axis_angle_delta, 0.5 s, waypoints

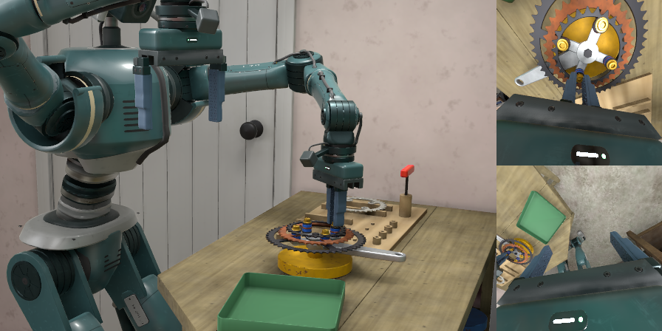R 435 -400 1205, 0 1 -100, -39 -92 0, 110. L 509 79 949, 0 0 -100, -80 61 0, 12. Base. Camera 945 -1261 1339, -42 89 -20, 90 43 1

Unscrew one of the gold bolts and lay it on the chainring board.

right position: 0.0 0.1 0.0
left position: 0.0 0.1 0.0; rotation: 0.00 0.00 1.00 62.2; gripper: 0.0
base: 0.0 0.0 0.0
